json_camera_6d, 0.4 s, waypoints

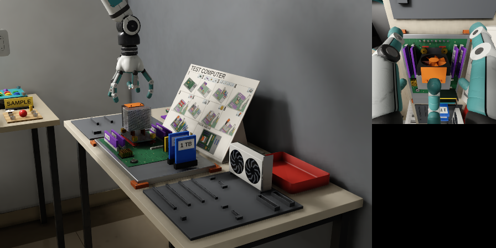R -200 -105 1615, 1 96 26, 90 10 -42, 101, tips 0 -93 146, 94 -31 143, 37 50 147, 12 -16 99, -66 -21 147. Base. Camera 555, 0 -96 -29
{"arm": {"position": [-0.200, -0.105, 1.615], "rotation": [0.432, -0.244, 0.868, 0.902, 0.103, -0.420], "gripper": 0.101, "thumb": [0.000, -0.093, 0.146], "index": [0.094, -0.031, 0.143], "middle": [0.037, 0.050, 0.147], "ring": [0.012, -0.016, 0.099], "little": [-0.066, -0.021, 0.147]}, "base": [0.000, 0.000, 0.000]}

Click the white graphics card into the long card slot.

{"arm": {"position": [-0.168, -0.101, 1.578], "rotation": [0.292, -0.264, 0.919, 0.956, 0.067, -0.285], "gripper": 0.088, "thumb": [0.000, -0.074, 0.147], "index": [0.113, -0.037, 0.129], "middle": [0.028, 0.038, 0.147], "ring": [-0.020, 0.026, 0.147], "little": [-0.113, -0.037, 0.129]}, "base": [0.000, 0.000, 0.000]}
